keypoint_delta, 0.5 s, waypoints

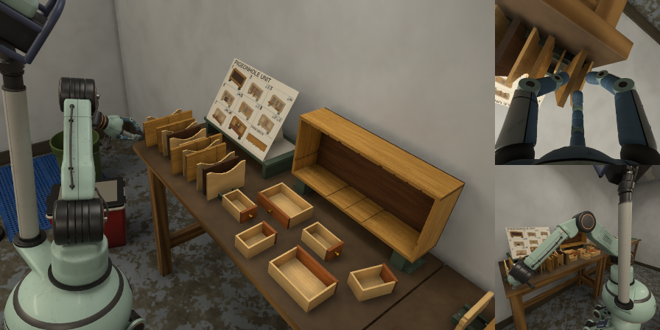R -426 861 1436, 66 58 48, -59 0 81, 29, tips 0 -22 147, 19 11 146, -19 11 146. Base. Camera 943, 3 57 82, 100 -6 0

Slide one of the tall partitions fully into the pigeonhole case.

R541530532501499499495499506t500500501i500500500m500500500 B500500500
